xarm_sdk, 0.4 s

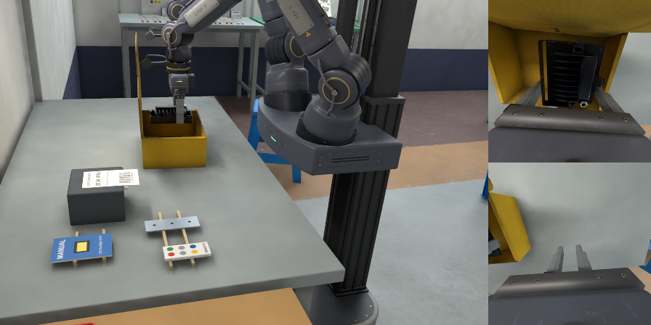R 403 -283 138, 0 0 -100, -8 -100 0, 24. L 435 -55 103, 0 1 -100, -7 -100 -1, 100. Base. Camera 622 1189 523, -28 -87 -41, -96 28 6
right.set_servo_cartesian([403.3, -283.2, 138.1, -179.9, 0.3, -4.3])
right.set_gripper_position(187)
left.set_servo_cartesian([434.8, -54.6, 102.6, -179.5, 0.3, -4.2])
left.set_gripper_position(776)
base.move(0.0, 0.0, 0.0)

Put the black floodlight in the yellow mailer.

right.set_servo_cartesian([403.3, -282.9, 138.2, -179.9, 0.3, -4.3])
left.set_servo_cartesian([434.7, -53.3, 37.6, -179.6, 0.1, -3.9])
left.set_gripper_position(699)
base.move(0.0, -0.1, 0.0)
